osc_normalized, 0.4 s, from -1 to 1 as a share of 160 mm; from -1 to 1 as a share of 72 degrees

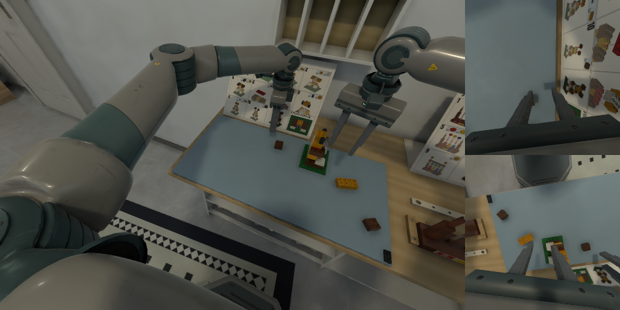R 614 -88 177, 1 0 -100, 30 95 0, 48. L 741 143 77, 0 -1 -100, 99 13 0, 48. Camera 127 34 577, 59 29 -75, 43 -90 0

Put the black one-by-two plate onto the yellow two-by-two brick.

[-0.429, -0.434, -0.243, 0.002, -0.001, -0.367, 0.25, -0.001, -0.005, 0.003, 0.000, 0.000, 0.000, 0.24]
